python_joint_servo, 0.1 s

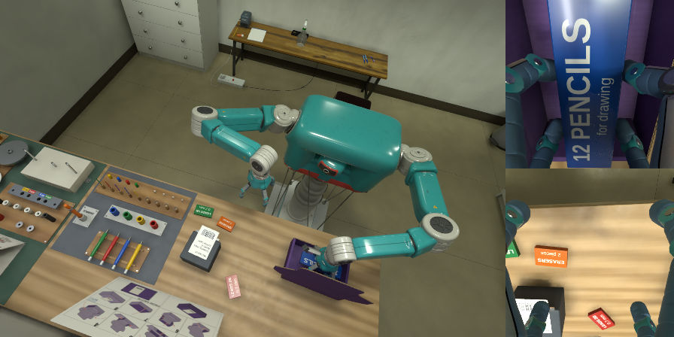R joints 84 76 -53 127 110 -100 27, 349 -261 203, 0 0 -100, 70 72 0, 116, tips 0 -64 123, 65 0 123, 0 65 123, -64 0 123. L joints 102 32 -89 80 -75 79 -70, 502 57 103, 1 0 -100, -72 -70 0, 62, tips 0 37 123, 38 0 122, 0 -38 123, -37 0 123. Torso joints 361. Base. Camera 793 -191 1077, -51 -11 -85, -34 94 8
right.servo_j([1.472, 1.331, -0.926, 2.220, 1.928, -1.742, 0.472])
right.gripper.move(0.116)
right.move_thumb(0.000, -0.064, 0.123)
right.move_index(0.065, 0.000, 0.123)
right.move_middle(0.000, 0.065, 0.123)
right.move_ring(-0.064, 0.000, 0.123)
left.servo_j([1.788, 0.565, -1.546, 1.400, -1.316, 1.383, -1.213])
left.gripper.move(0.062)
left.move_thumb(0.000, 0.037, 0.123)
left.move_index(0.038, 0.000, 0.122)
left.move_middle(0.000, -0.038, 0.123)
left.move_ring(-0.037, 0.000, 0.123)
torso.move(0.361)
base.move(0.000, 0.000, 0.000)

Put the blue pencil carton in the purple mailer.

right.move_index(0.065, 0.000, 0.124)
right.move_middle(0.000, 0.064, 0.123)
right.move_ring(-0.065, 0.000, 0.123)
left.servo_j([1.777, 0.560, -1.551, 1.401, -1.325, 1.373, -1.210])
left.gripper.move(0.047)
left.move_thumb(0.000, 0.029, 0.121)
left.move_index(0.024, 0.003, 0.119)
left.move_middle(0.003, -0.027, 0.121)
left.move_ring(-0.026, 0.003, 0.120)
